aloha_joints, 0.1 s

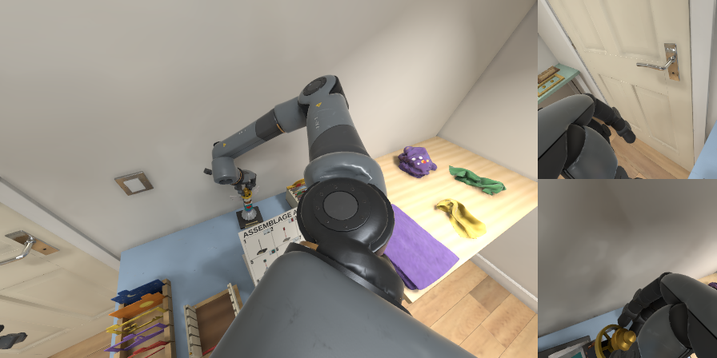R joints 78 83 -106 99 -118 75 -53, 477 -434 225, -1 0 -100, 9 -100 0, 26, tips 16 25 123, 25 68 125, 6 67 125, -13 41 58. L joints 48 79 -51 117 -129 67 -88, 547 209 331, 11 -26 -96, -85 -52 4, 26, tips 17 -17 123, 26 -75 125, 6 -43 75, -13 -40 66. Torso joints 844. Base. Head -55 45. Camera 97 -67 801, 41 -58 -70, -82 -57 0
[0.832, 1.379, -0.885, 2.033, -2.247, 1.173, -1.529, 0.27, 0.017, -0.017, 0.123, 0.026, -0.075, 0.125, 0.006, -0.043, 0.075, -0.013, -0.040, 0.066, 1.358, 1.446, -1.845, 1.722, -2.057, 1.312, -0.918, 0.27, 0.016, 0.025, 0.123, 0.025, 0.068, 0.125, 0.006, 0.067, 0.125, -0.013, 0.041, 0.058, 0.844, 0.000, 0.000, 0.000, -0.961, 0.779]

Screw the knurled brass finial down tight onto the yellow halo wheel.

[0.833, 1.379, -0.885, 2.035, -2.246, 1.174, -1.528, 0.27, 0.016, -0.017, 0.123, 0.026, -0.075, 0.125, 0.006, -0.044, 0.074, -0.013, -0.041, 0.066, 1.379, 1.579, -1.893, 1.864, -2.247, 1.079, -1.187, 0.41, 0.016, 0.019, 0.123, 0.026, 0.075, 0.125, 0.006, 0.076, 0.124, -0.013, 0.040, 0.063, 0.843, 0.000, 0.000, 0.000, -0.960, 0.779]
